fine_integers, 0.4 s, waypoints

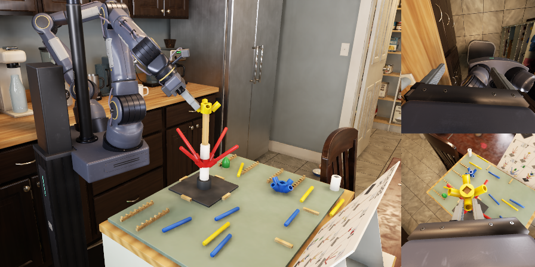R 137 -501 320, 54 -40 -74, -59 -81 0, 19. L 250 251 407, 0 0 -100, 0 -100 0, 110. Base. Camera -527 -1265 580, 63 70 -33, 75 -66 2
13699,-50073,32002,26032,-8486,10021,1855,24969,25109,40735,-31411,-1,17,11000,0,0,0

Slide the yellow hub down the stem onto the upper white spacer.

13751,-50146,25484,25974,-8588,10011,0,24935,25124,40733,-31409,-1,12,11000,71,11,0
